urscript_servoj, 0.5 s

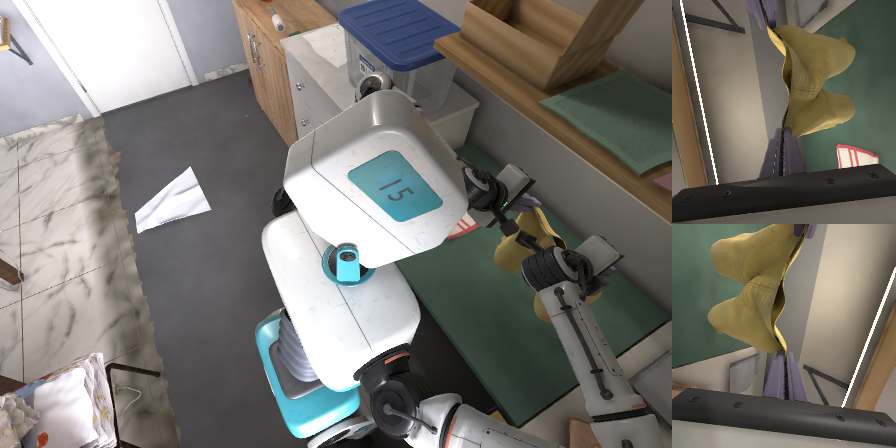R joints 129 52 -99 125 68 -82 -16, 532 -213 784, 82 -7 -57, 58 2 82, 4. L joints 126 14 -94 108 69 -83 6, 524 -20 784, 82 -7 -57, -57 -3 -82, 4. Torso joints 287. Base. Camera -81 -307 1452, 23 54 -81, 90 -44 -4
servoj([2.2567, 0.9067, -1.7351, 2.1742, 1.1919, -1.4298, -0.2712]) # right
rq_move(248) # right
servoj([2.2007, 0.2498, -1.6490, 1.8806, 1.2080, -1.4485, 0.1122]) # left
rq_move(247) # left
set_torso([0.287])
set_base([0.000, 0.000, 0.0000])

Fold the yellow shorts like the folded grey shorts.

servoj([2.2569, 0.9073, -1.7350, 2.1751, 1.1914, -1.4298, -0.2711]) # right
rq_move(243) # right
rq_move(243) # left
set_base([0.000, 0.000, -0.0001])
